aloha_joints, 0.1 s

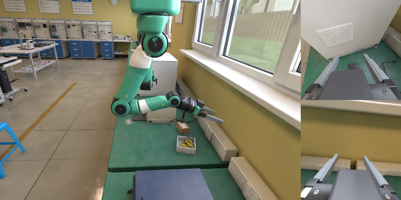R joints 0 -33 138 0 -38 0, 323 -199 288, 92 0 -39, 0 -100 0, 80. L joints 81 -8 109 6 -49 -7, 86 613 188, 20 77 -61, 97 -25 0, 80. Torso joints 431. Base. Camera -77 -905 698, 9 91 -41, 100 -9 3
[1.410, -0.137, 1.907, 0.100, -0.861, -0.123, 1.00, 0.001, -0.575, 2.411, 0.003, -0.668, 0.000, 1.00, 0.431, 0.000, 0.000, 0.000]

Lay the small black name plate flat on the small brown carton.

[1.412, -0.141, 1.910, 0.102, -0.860, -0.126, 1.00, 0.012, -0.577, 2.412, 0.019, -0.669, -0.019, 1.00, 0.431, 0.007, 0.014, -0.005]
